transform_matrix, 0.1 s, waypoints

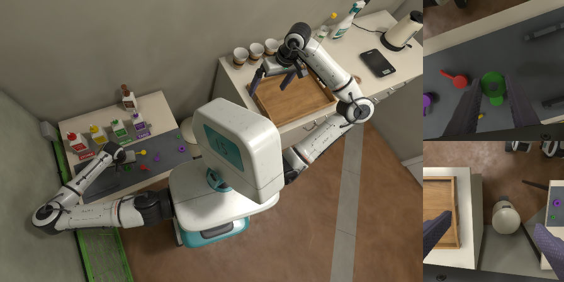R 360 -289 521, 0 0 -100, 0 100 0, 128. L 328 349 88, 0 0 -100, 4 100 0, 36. Base. Camera -61 159 1231, 34 -22 -91, -29 -95 12
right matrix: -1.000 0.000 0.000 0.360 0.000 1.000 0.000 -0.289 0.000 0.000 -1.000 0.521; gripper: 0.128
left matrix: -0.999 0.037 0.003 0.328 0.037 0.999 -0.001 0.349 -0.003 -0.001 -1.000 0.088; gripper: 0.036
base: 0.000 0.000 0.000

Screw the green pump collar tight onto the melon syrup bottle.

left matrix: -0.905 -0.425 0.004 0.372 -0.425 0.905 0.000 0.349 -0.003 -0.001 -1.000 0.133; gripper: 0.029
